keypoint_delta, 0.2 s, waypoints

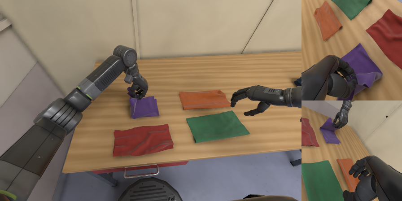R 361 417 302, -13 98 13, -71 -18 68, 41, tips 14 19 124, 21 75 125, 4 75 126, -13 76 122, -28 78 109. L -78 491 430, -40 92 -6, -91 -40 -12, 0, tips 17 -45 121, 22 -60 125, 4 -59 125, -12 -55 122, -28 -57 110. Base. Head -6 49. Camera 1389, 0 77 64, 100 0 0

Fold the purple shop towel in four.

R500500500497499503503501496t500500500i500499500m500500500r500499500l500499500 L527511503484489499483492499t500488495i499511496m500505498r500500500l500500500 B500500500
